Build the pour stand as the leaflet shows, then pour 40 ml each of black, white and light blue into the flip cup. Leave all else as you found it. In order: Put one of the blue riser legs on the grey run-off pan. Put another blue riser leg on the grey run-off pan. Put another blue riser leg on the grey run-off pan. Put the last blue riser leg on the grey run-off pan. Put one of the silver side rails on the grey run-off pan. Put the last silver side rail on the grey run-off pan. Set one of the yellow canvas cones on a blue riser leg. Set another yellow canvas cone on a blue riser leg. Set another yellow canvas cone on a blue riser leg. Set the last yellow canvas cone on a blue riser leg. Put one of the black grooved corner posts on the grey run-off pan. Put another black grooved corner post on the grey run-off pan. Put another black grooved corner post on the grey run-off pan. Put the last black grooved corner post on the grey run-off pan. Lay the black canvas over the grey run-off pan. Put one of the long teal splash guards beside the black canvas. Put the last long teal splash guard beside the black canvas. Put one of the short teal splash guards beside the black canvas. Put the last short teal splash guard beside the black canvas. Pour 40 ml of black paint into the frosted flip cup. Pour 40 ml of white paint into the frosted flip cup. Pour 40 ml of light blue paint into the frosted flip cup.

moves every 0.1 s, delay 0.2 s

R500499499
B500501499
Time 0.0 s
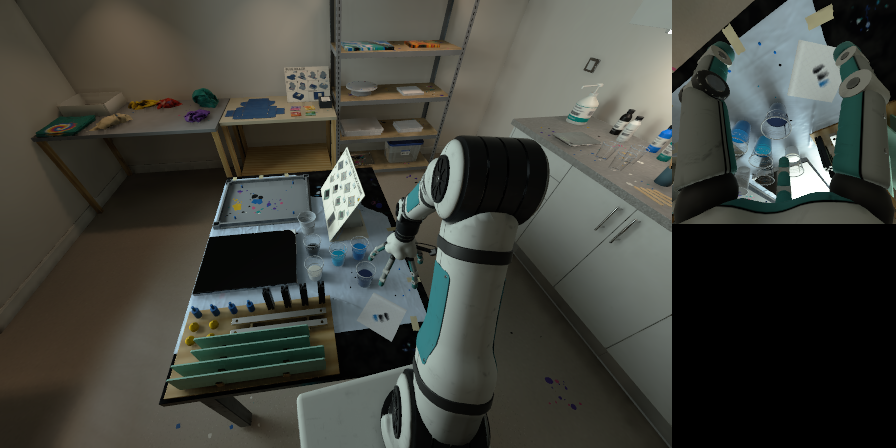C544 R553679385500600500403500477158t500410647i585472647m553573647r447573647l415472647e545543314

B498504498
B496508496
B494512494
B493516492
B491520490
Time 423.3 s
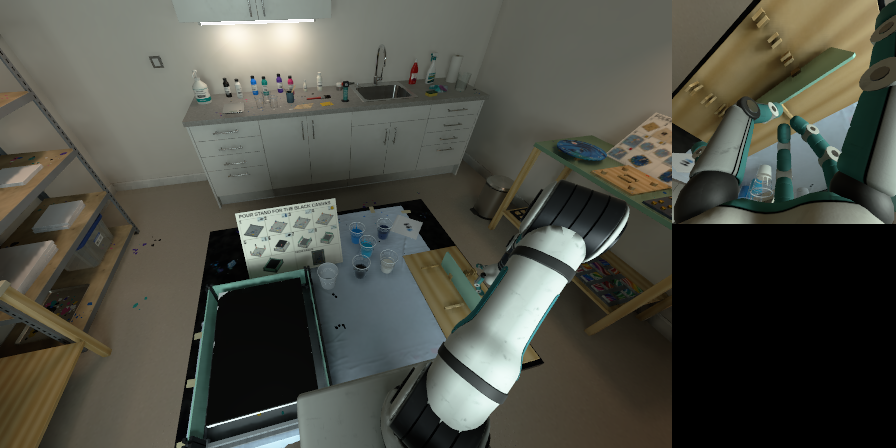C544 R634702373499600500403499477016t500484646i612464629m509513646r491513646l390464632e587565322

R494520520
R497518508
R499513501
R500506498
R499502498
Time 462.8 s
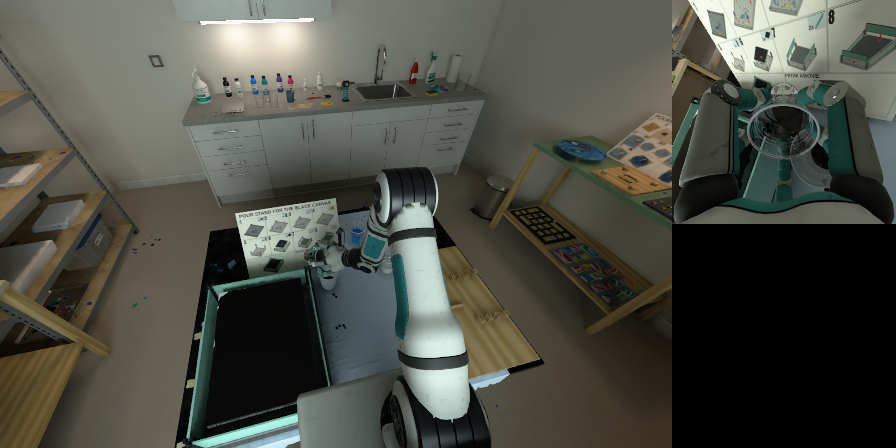C544 R484699411429553547544585470061t500462646i536488646m522531646r477532646l464488646e532572344

R500497499497500496500
R499495500494500491500
R498492500492500487500
R499493500490500485500
R500493501489500485500
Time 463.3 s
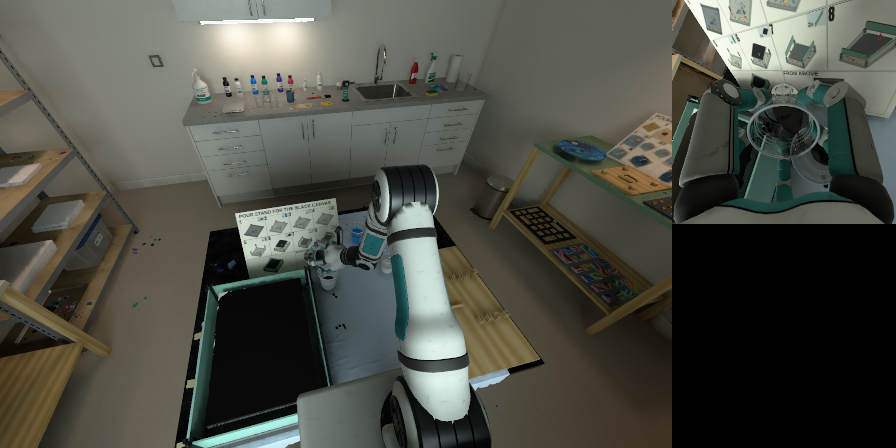C544 R484699411431557545547582468061t500462646i536488646m522531646r477532646l464488646e531569342

R503493502490500486500
R510494503492500487500
R518495503493500488500
R522496503492500489500
R526496503492500489500
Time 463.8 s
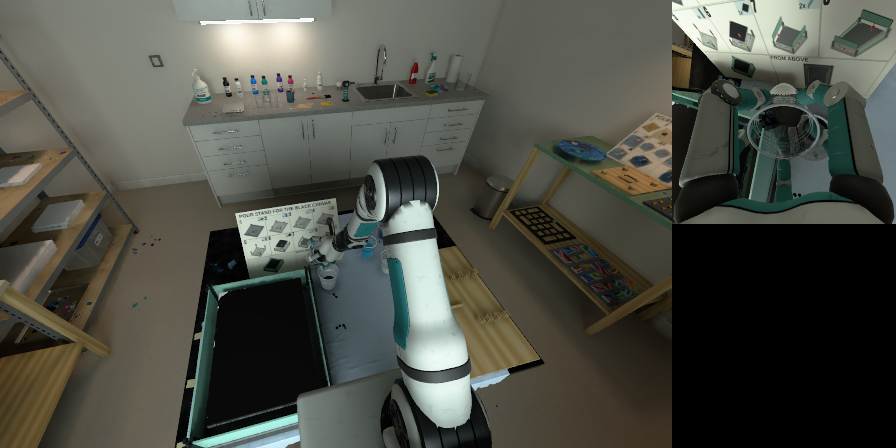C544 R485697412451581532567559455061t500462646i536488646m522531646r477532646l464488646e528561335

R531497504493500489500
R534498504493500488500
R538498504491500487500
R543497505490500485500
R548499505490500484500
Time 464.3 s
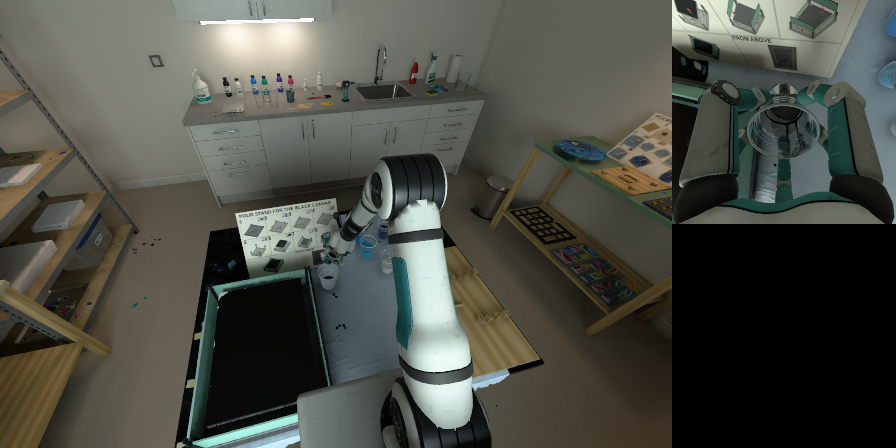C544 R500696414469593521577538449061t500462646i536488646m522531646r477532646l464488646e530560335

R549502505489500484500
R541514504491500486500
R529528503493500489500
R516540501496500494500
R507543500
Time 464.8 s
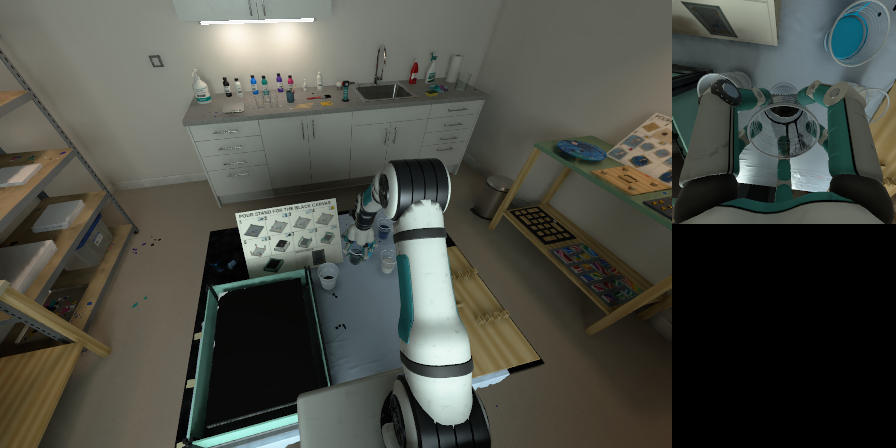C544 R523698417494600504583507445061t500462646i536488646m522531646r477532646l464488646e534565340

R502538499500500499500
R501530498
R500520498
R500514498
R500507499
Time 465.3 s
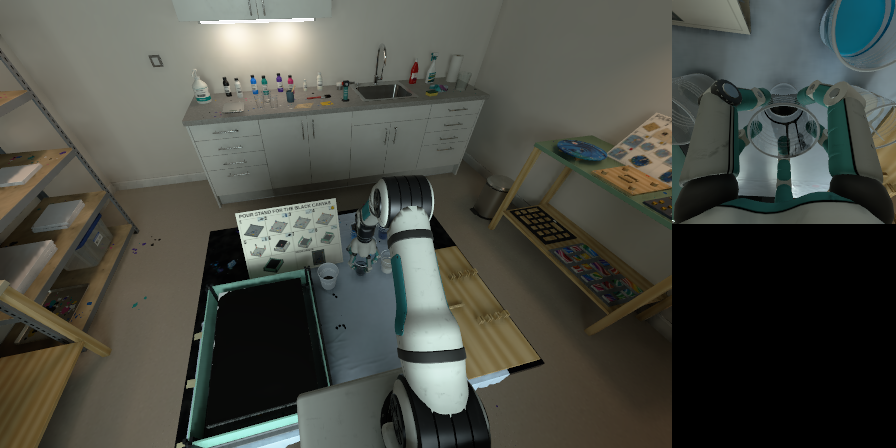C544 R528718417500600500583500444061t500462646i536488646m522531646r477532646l464488646e534579348

hold
hold
Rt500505499r505494498l507502498
Rt500502499i497501499m498497499r502497499l503501499
Rt500499500i501500500m500501500r499500500l499500500
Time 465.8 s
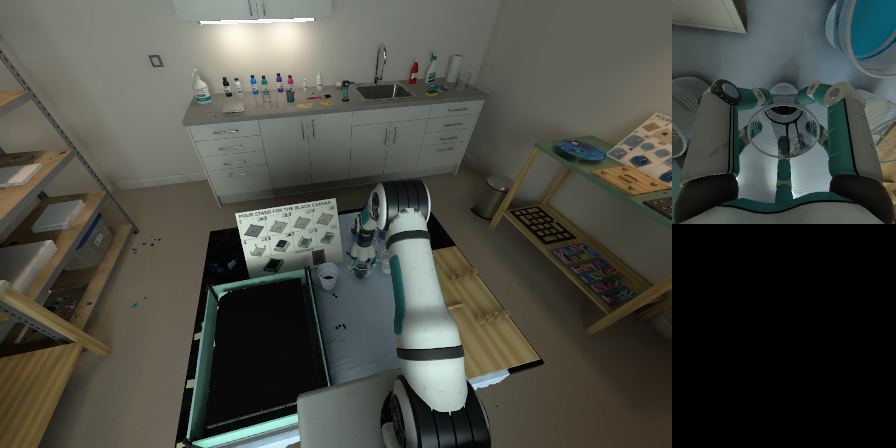C544 R528722417500600500583500444061t500462646i536488646m522531646r477532646l464488646e534582350

hold
Rm500501500r500501500
Rt500499500i501500500m501501500r500501500l499500500
Rt500498500i502499500m501501500r499502500l498500500
Rt500494500i506498500m504505500r496505500l494498500
